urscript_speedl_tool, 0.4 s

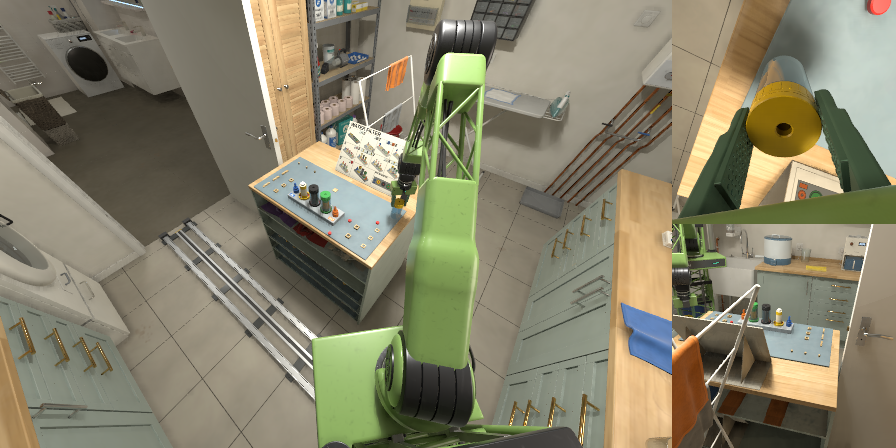R 310 828 820, 0 100 0, -100 0 -6, 50. Base. Head -8 50. Camera 1759, 0 77 64, 100 0 0

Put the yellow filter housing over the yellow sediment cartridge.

speedl(in_tool([-0.004, 0.012, -0.094, 0.00, 0.00, -0.07]), a=5)
rq_move(156)
set_base([0.000, 0.000, 0.000])
set_head([0.00, 0.00])
